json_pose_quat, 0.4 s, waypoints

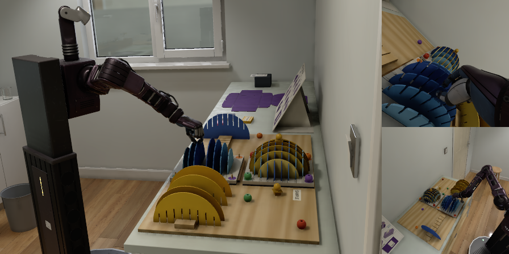R 240 -517 127, 7 -17 -98, 53 -83 18, 0, tips 20 32 103, 18 48 105, 5 33 54, -8 32 49, -18 32 46. Base. Camera -858 -1655 683, 65 70 -30, 72 -70 -6
{"arm": {"position": [0.240, -0.517, 0.127], "rotation": [0.093, 0.956, 0.278, 0.007], "gripper": 0.000, "thumb": [0.020, 0.032, 0.103], "index": [0.018, 0.048, 0.105], "middle": [0.005, 0.033, 0.054], "ring": [-0.008, 0.032, 0.049], "little": [-0.018, 0.032, 0.046]}, "base": [0.000, 0.000, 0.000]}

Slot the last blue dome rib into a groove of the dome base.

{"arm": {"gripper": 0.004, "thumb": [0.019, 0.027, 0.105], "index": [0.017, 0.052, 0.105]}}
